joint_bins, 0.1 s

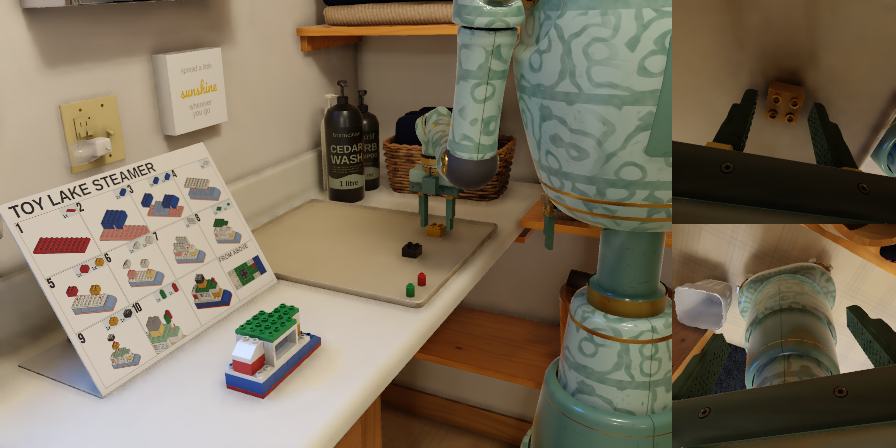R joints -1 2 -43 96 38 -114 80, 251 -35 14, 0 0 -100, 0 -100 0, 110. L joints 7 2 -5 90 42 -118 5, 376 228 33, 0 0 -100, -63 -78 0, 48. Torso joints 528. Base. Camera -943 589 522, 94 -10 -34, -12 -99 -5

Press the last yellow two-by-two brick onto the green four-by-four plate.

128 128 128 128 128 128 128 255 128 129 127 126 127 131 127 112 128 128 128 128
